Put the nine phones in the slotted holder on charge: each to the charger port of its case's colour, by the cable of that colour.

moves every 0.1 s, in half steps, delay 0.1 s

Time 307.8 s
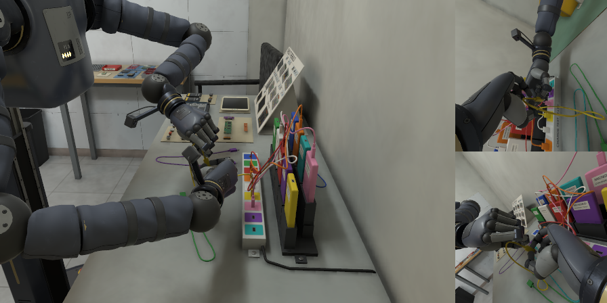C526 R488597436454524585586488550000t517536606i519556607m506544563r490541557l478541552e424572343 L490591435557581491465534587005t518467606i518439607m506455571r490460565l478461559e476538536

hold
Lm500500502
hold
L500500500500502506500
L500502500499504516500
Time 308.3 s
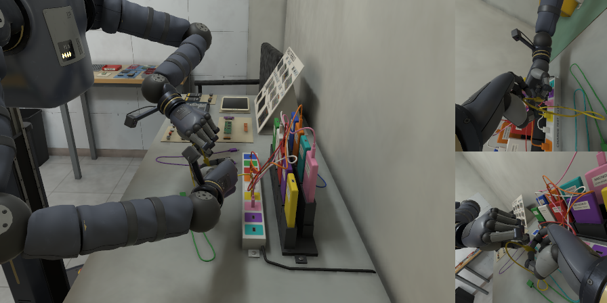C526 R488597436454524585586488550000t517536606i519556607m506545562r490542556l478542551e424572343 L490591435556582491465533588005t518467606i518438608m506456574r490460566l478461559e476538537

L500502500497506524500
L500500500495508526500m500500501
L502500500497510526500e503464516
L502502500497510526500
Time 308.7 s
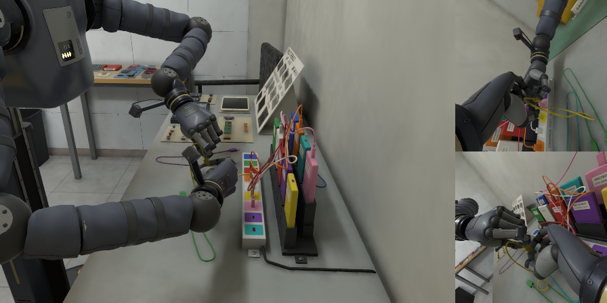C526 R488597436454524585586488550000t517536606i519556607m506545562r490542556l478542551e424572343 L490592435540591487465529589005t518467606i518438608m506456574r490460566l478461559e476532540

L500502498497508524500
L500502498497504520500
L500500500499502512500
hold
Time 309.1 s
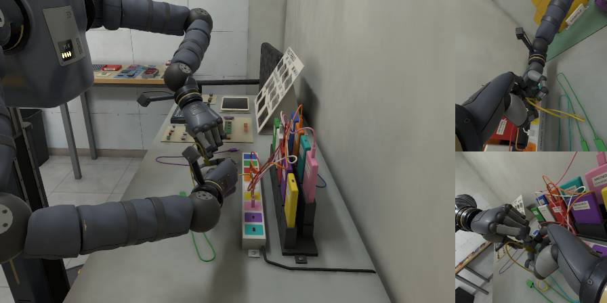C526 R488597436454524585586488550000t517536606i519556607m506545562r490542556l478542551e424572343 L489593435526595484464525590005t518467606i518438608m506456574r490460566l478461559e477528541

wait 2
Lt500496500i501506499
hold
Lt500496500i501505500
L498500498i501505500
